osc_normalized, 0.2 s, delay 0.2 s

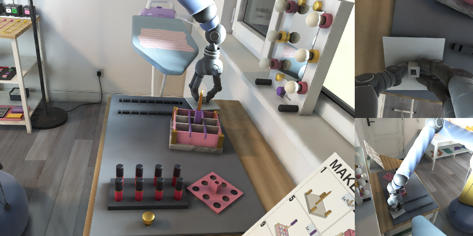R 735 -801 822, -1 1 -100, -82 58 2, 12, tips 0 -19 176, 15 16 178, -15 15 177. Base. Camera -219 -1343 1337, 71 49 -50, 61 -78 11

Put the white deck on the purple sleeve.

[-0.089, -0.046, 0.268, 0.003, -0.002, -0.039, 1.00, 0.000, 0.000, 0.000, 0.000, 0.000, 0.000, 0.000, 0.000, 0.000, 0.000, 0.000, 0.000]
